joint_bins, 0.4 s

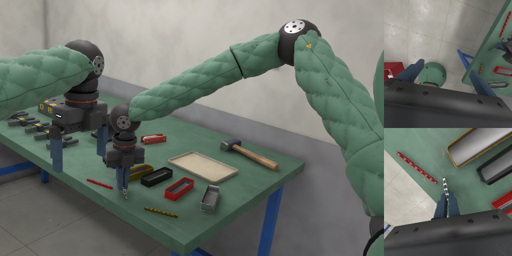R joints -50 140 30 99 118 -58 64, 803 -364 30, 0 0 -100, -49 -87 0, 6. L joints 101 15 -84 93 101 -97 80, 727 -138 211, 0 0 -100, 0 -100 0, 110. Torso joints 499. Camera 171 356 540, 48 -82 -31, -84 -53 11

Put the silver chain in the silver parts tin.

153 105 129 146 121 107 161 1 128 128 128 128 128 128 128 255 128
